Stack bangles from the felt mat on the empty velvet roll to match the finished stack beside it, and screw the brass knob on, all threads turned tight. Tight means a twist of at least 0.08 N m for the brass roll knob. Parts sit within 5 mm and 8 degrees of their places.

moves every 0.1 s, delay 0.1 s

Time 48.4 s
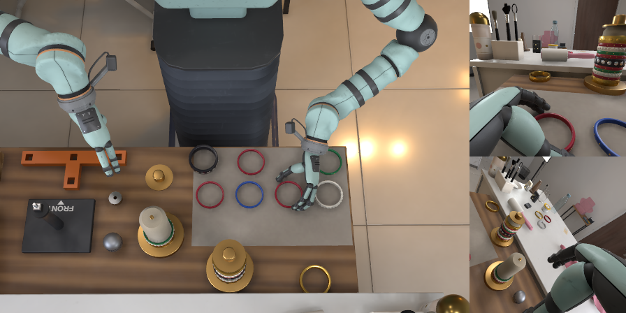C568 R437739353500600500535500406081t513490603i518589604m503590605e365698414 L530814355436567462456508589068t513501604i518422605m504419605e603765437

Lt499491501i500505501m500503501
Lt500487501i500509501m500505501
Lt500490500i500507500m500504500
Lt499494500i500503500
L500497500t499497500i500499500m499504500
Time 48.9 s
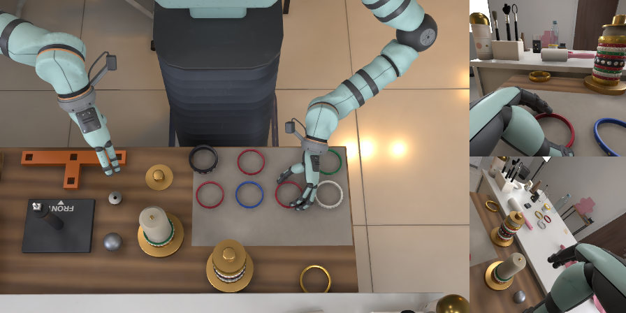C568 R437739353500600500535500406081t513490603i518589604m503590605e365698414 L530814355436567462456508589059t514495605i517430606m504418605e603765437

L500486500t499498500i500497500
L497474499t499499500m500504501
L484467496t499499500i500497500e500492484
L470463492t499500500m500503500e491498474
L461465488e481505469
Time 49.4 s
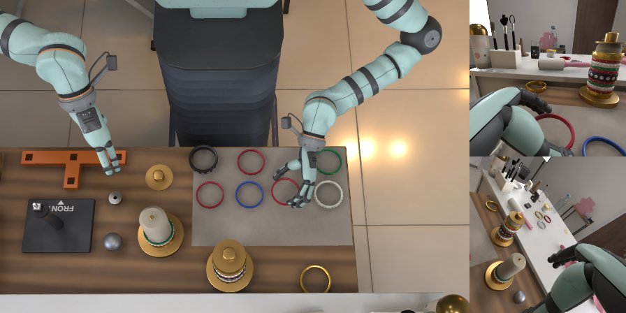C568 R437739353500600500535500406081t513490603i518589604m503590605e365698414 L523801353436567462455508589062t513497604i518426606m504419605e602763430

L456469486t500498500m500503500e472510468
L455471486t500493500i500503500m500504500e467511468
L455471487e464509467
L455471487e461506468
L455471487499501501500t500496500e458503470
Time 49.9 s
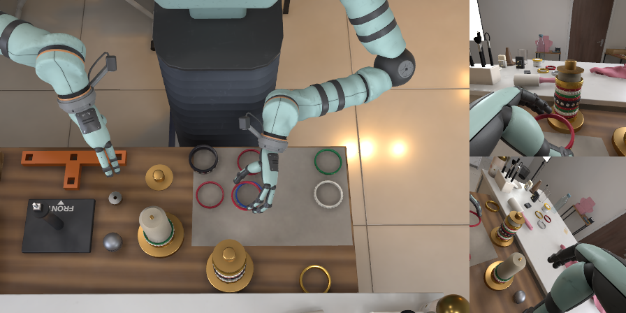C568 R437739353500600500535500406081t513490603i518589604m503590605e365698414 L501787345436567462455508589060t513496604i517428606m503419605e588767415

L455471487t500497500i500499499e457500471
L455472487500500500500t500498500m501503500e455496472
L455474486i500498500e453493475
L453477486t500498500e452490478
L452485485m500503500e452488481
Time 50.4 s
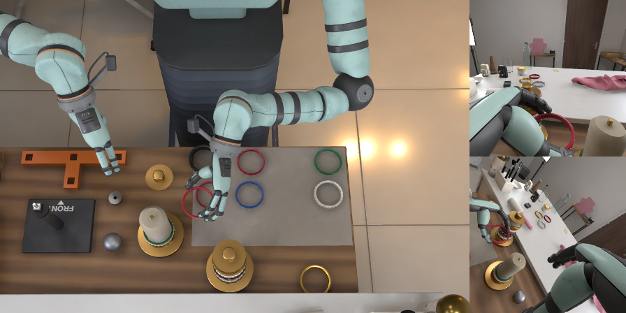C568 R437739353500600500535500406081t513490603i518589604m503590605e365698414 L472771336436567462456508589062t513497604i518427605m504419605e558765397

L453493485t500499500i500499500e454487485
L462499489e463488491
L474501493e474491495
L488500496m500502500
hold
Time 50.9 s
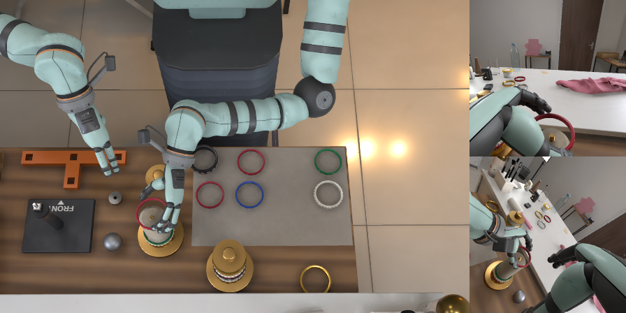C568 R436739353500600500535500406081t513490603i518589604m503590605e365698414 L454771330436567462456508589063t513498604i518426605m504419605e540760392

hold
L502499501
hold
hold
hold
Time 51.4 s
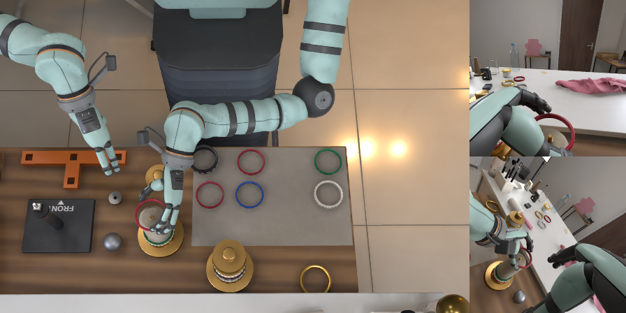C568 R437739353500600500535500406081t513490603i518589604m503590605e365698414 L454771330436567462456508589063t513498604i518426605m504419605e540760392

hold
hold
L502505500
L501513500
L500517501
L500520501
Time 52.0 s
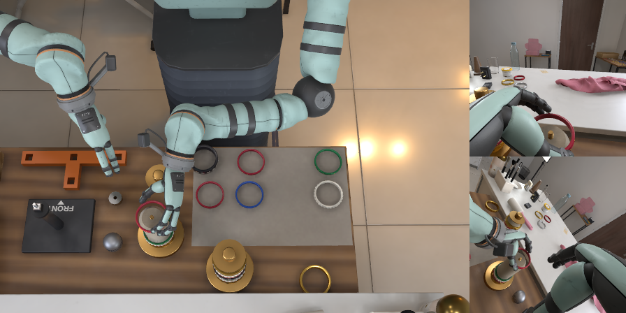C568 R437739353500600500535500406081t513490603i518589604m503590605e365698414 L454774329436567462456508589063t513498604i518426605m504419605e540761393

L501527501e501505504
L501534501e500506504
L502536501e498507506
L502534502e497507507
L501525502t500499500m500501500e496505505
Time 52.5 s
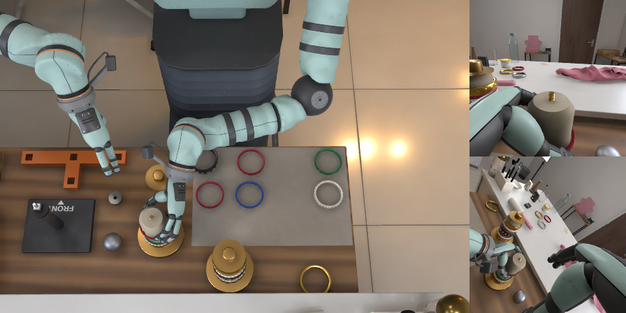C568 R437739353500600500535500406081t513490603i518589604m503590605e365698414 L454791329436567462456508589063t513498604i518426605m504419605e540764396

L501515501t500501500i500499500m500499500e497503502
L501506501t500502500i500498500m500498500
Lt500502500i500497500m500498500
Lt500503500i500497500m500497500
Lt500507500i500492500m500494500
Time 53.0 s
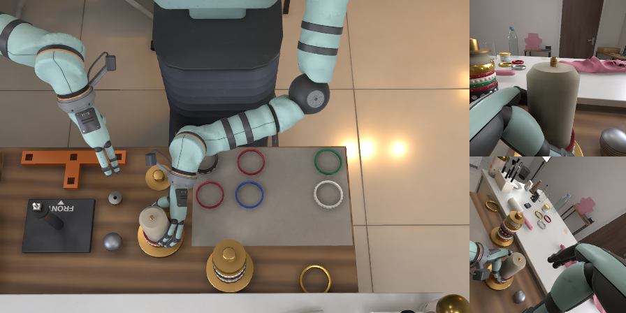C568 R437739353500600500535500406081t513490603i518589604m503590605e365698414 L454799329436567462456508589067t513500604i518423605m504417605e539766398

Lt500508500i500491500m500493500
Lm500496500
L501499501m500501500
hold
hold
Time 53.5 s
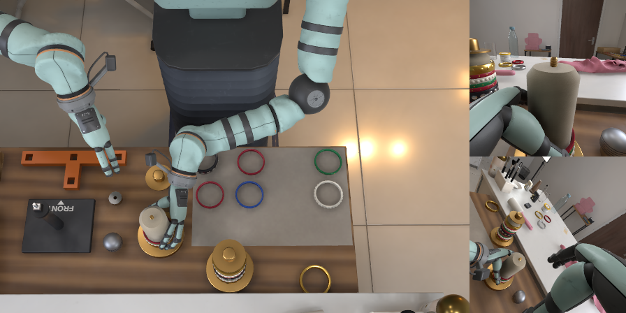C568 R437739353500600500535500406081t513490603i518589604m503590605e365698414 L454799329436567462456508589081t513508604i518413605m504412605e539766398

L502498502
L510499507
L519500512
L528500520500498500500
L533501529500496500500
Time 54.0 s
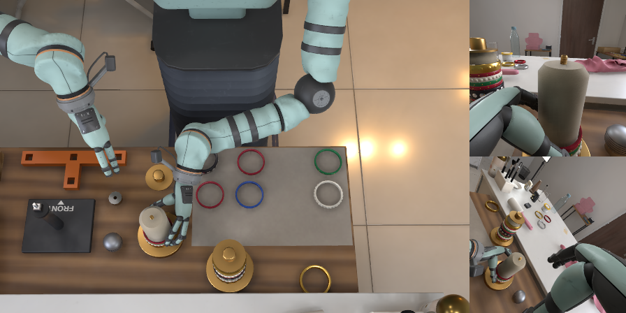C568 R436739353500600500535500406081t513490603i518589604m503590605e365698414 L459800333436567462456508589081t513508604i518414605m504413605e547770401

L530501538500494500500e522528534
L523501543500491500500e511530542
L518501546499488500500e502527543
L516502548499487500500e498524544
L516502548500487500500e496522545
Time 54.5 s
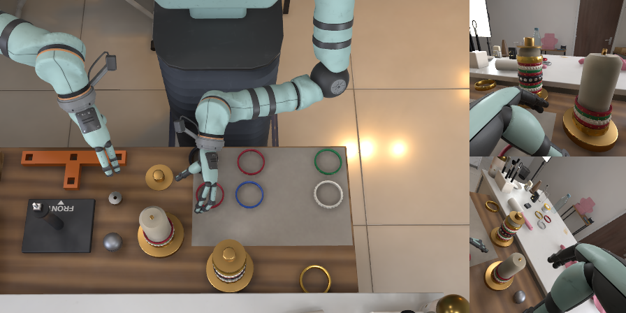C568 R437739353500600500535500406081t513490603i518589604m503590605e365698414 L473801355443567452442508581081t513508604i518414605m504413605e553785423

L516502547500487500500e495519546
L515502547500487500500e494515546
L515501545500488500500e494511545
L512501536500490500500e495507537
L508501525500493500500e495504529
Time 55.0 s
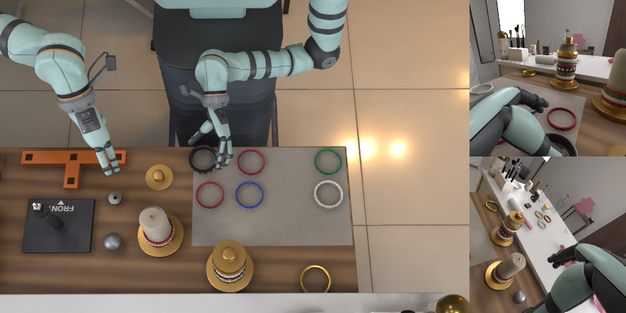C568 R437739353500600500535500406081t513490603i518589604m503590605e365698414 L482802380455567441425508566081t513508604i518414605m504413605e551793447

L504499513e496502517
hold
hold
hold
L495504493
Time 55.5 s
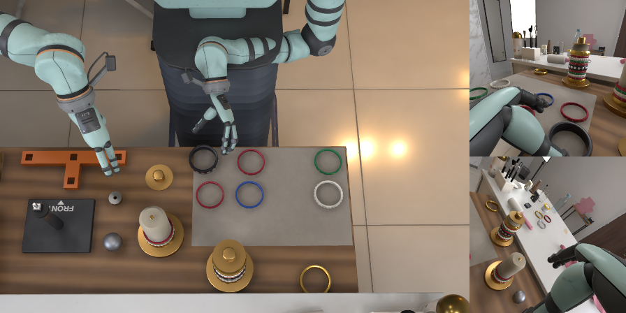C568 R437739353500600500535500406081t513490603i518589604m503590605e365699414 L483803384457567439422508563081t513508604i518414605m504413605e551793451

L490510486500499500500
L489516485
L490521487
L495519493e495499498
L500513499e498500504
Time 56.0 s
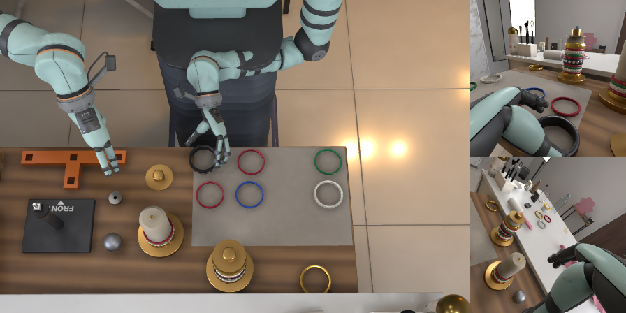C568 R436739353500600500535500406081t513490603i518589604m503590605e365699414 L478810378458567438422508562081t513508604i518414605m504413605e546793447

L502506501e500500503
hold
hold
Lt500496500i500502500m500503500
Lt500494500i500504500m500505500
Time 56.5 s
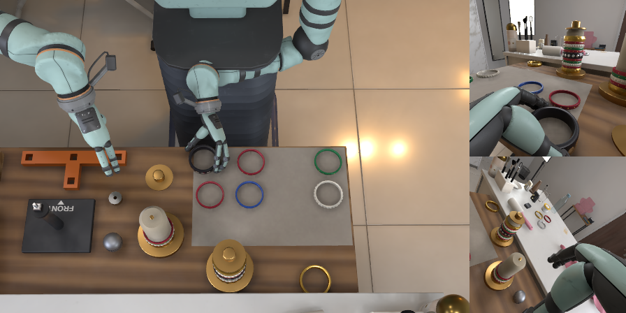C568 R437739353500600500535500406081t513490603i518589604m503590605e365698414 L478814377458567439422508562081t513508604i518414605m504413605e545793448

Lt500494500i500504500m500505500
Lt500495500i500505500m500505500
Lt500498500i500501500m500501500
Lt500493501i500504501m500502500
Lt500487501i500507501m499503500
Lt500485501i500510501m499504500
hold
Lt500485500i500511501m500506500
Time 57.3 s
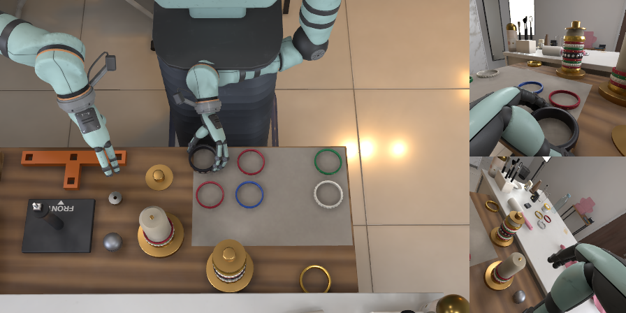C568 R437739353500600500535500406081t513490603i518589604m503590605e365698414 L478814377458567439422508562069t513500605i518419605m504419605e545793448

L500497501
L500488501
L500477499500501500500
L496466493500503500500
L491458486499506500500t501486501i499509501m500504501e492497482
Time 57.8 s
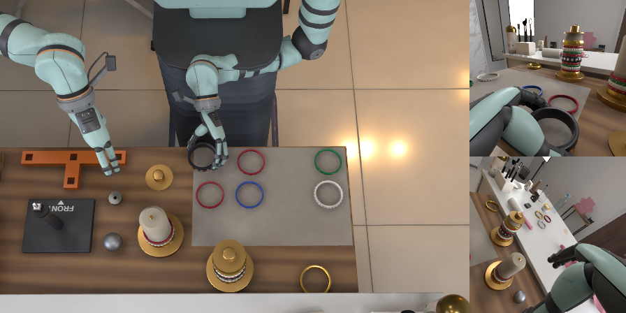C568 R437739353500600500535500406081t513490603i518589604m503590605e365698414 L477807376457567439423508563068t512500604i518420605m504419605e544793447

L487458479499509500500t501487501i499508501e491495472
L484460474500511500500t502488501e489492467
L482461473500511500500t502486501i500509501m500504500e488490466
L482460473499511500500t501485500i500510501e489487464
L483461473499511501500e494482456
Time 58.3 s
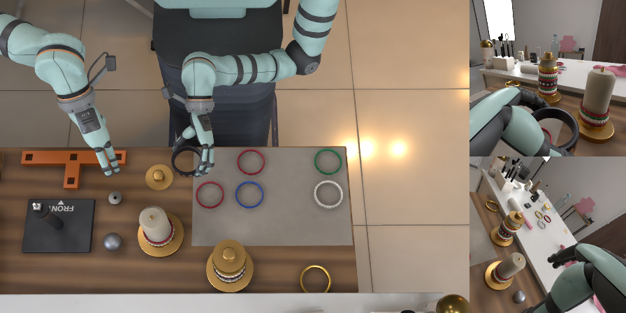C568 R437739353500600500535500406081t513490603i518589604m503590605e365698414 L469788365448567447434508575068t513500605i517419605m504420606e539789434

L483463471500511501500e495479455
L483470466500510500500e494477459
L484478461500509500500e496475462
L486488457499508501500e499474464
L489497456499506501500e500475469
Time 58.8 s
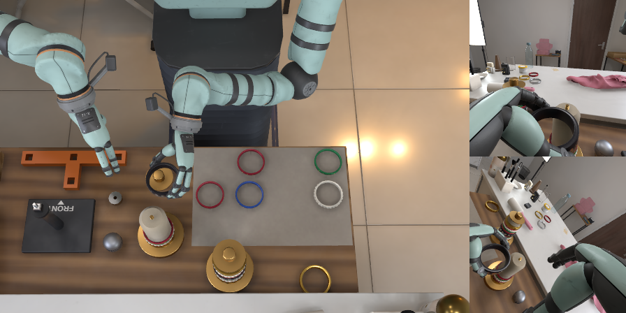C568 R437739353500600500535500406081t513490603i518589604m503590605e365698414 L459771346439567458450508586068t513500604i518419605m504419605e535777411

L493501465500503500500e500479477
L496501476500502500500
L499501488
L501500497
hold
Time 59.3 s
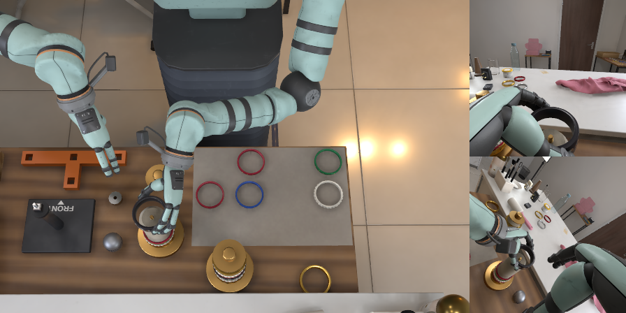C568 R437739353500600500535500406081t513490603i518589604m503590605e365698414 L454771329436567462456508589068t513500604i518419605m504419605e534768400

hold
L502506501
L502513501
L502516501
L501519501
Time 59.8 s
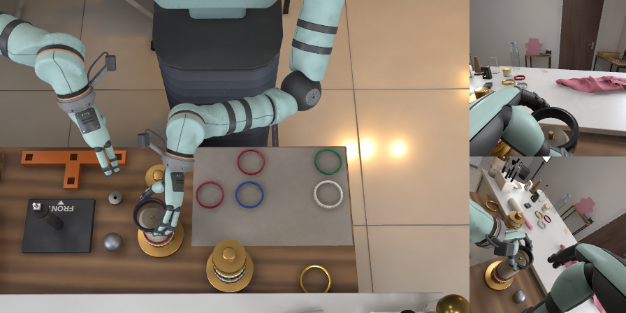C568 R437739353500600500535500406081t513490603i518589604m503590605e365698414 L454775329436567462456508589068t513500604i518419605m504419605e535769401

L501525501e504504503
L501531502e504504503
L501534501e502504504
L501532501t500490501i500507501m500503500e500504505
L501524501t500497500i500502500m500501500e499503503
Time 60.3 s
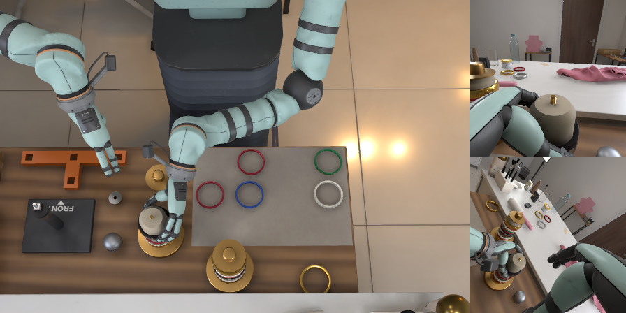C568 R437739353500600500535500406081t513490603i518589604m503590605e365698414 L454790329436567462456508589068t513500604i518419605m504419605e536771403

L501514502t500501500i500499500m500499500
L501505501t500501500m500498500
L502500501t500501500i500498500m500498500
Lt500502500i500498500m500497500
Lt500506500i500495500m500494500
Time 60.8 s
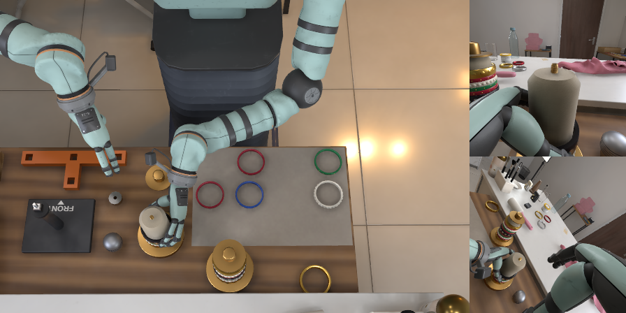C568 R437739353500600500535500406081t513490603i518589604m503590605e365698414 L454798329436567462456508589072t513502604i518417605m504418605e536772404

Lm500496500
Li500498500
hold
hold
L502499502i500501500
L511501507
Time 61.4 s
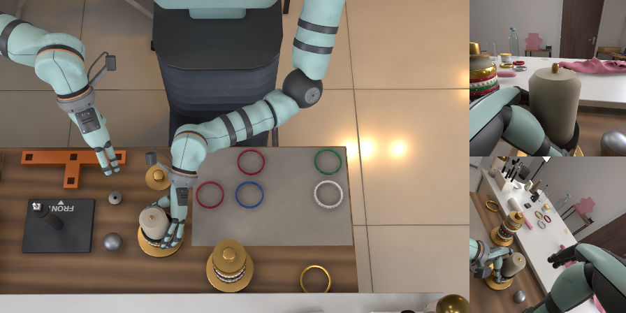C568 R437739353500600500535500406081t513490603i518589604m503590605e365698414 L454798329436567462456508589081t513508604i518413605m504413606e536772404

L521503513
L532504521e532514515
L540506528e541515520
L542506532e542515525
L541504535e541513529
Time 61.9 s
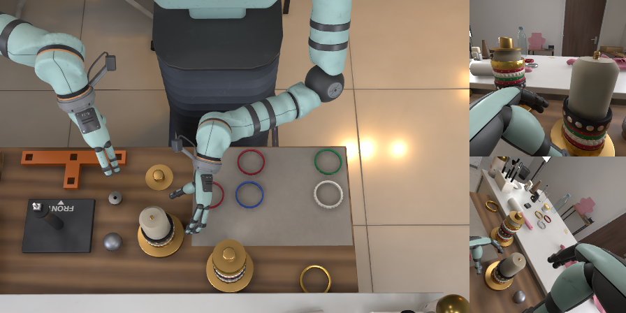C568 R437739353500600500535500406081t513490603i518589604m503590605e365698414 L472801342436567462456508589081t513508604i518414605m504413606e555780415

L539503536e540510530
L536503535e538506530
L529503529e530502525
L521502521e522500518
L511501511
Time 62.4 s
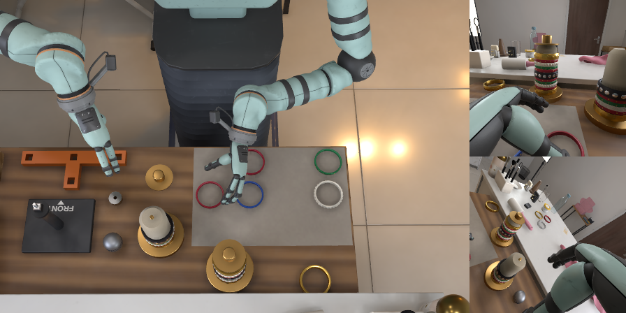C568 R437739353500600500535500406081t513490603i518589604m503590605e365698414 L489803358436567462456508589081t513508604i518414605m504413606e573783429

hold
hold
hold
L492503496499500500500
L485508492
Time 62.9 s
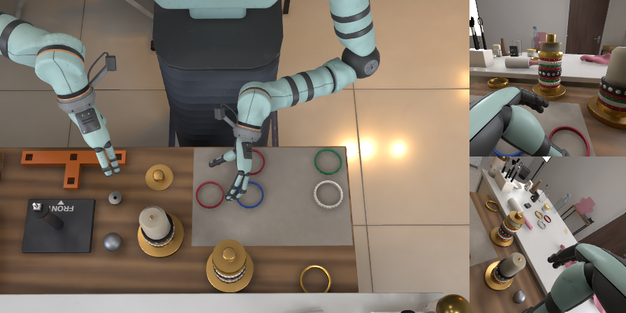C568 R437739353500600500535500406081t513490603i518589604m503590605e365698414 L489804358436567462456508589081t513508604i518414605m504413606e572784429

L483515491
L486521492500500501500e485501493
L492518496e492500495
L498512500
L501506502
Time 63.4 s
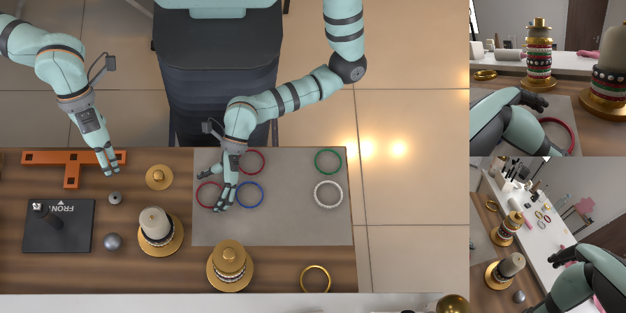C568 R436739353500600500535500406081t513490603i518589604m503590605e365698414 L482814354436566462456508589081t513508604i518414605m504413606e566785427

hold
L501499501
Lt500496501i500504501m500502500
Lt500493501i500507501m500508500
Li500506500m500510499
Li500504500m500505500
